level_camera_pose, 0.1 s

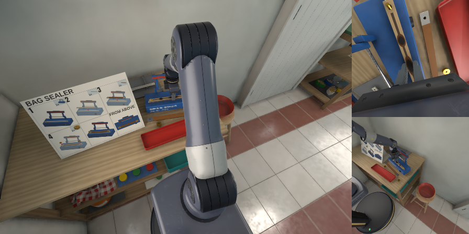R -15 639 598, 0 100 1, 18 1 -98, 17. Base. Head -22 54. Camera 724, 0 81 58, 100 0 0
R496660400500600501518501402017 B500500500 E500500

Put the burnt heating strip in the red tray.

R496656400500600501518501402000
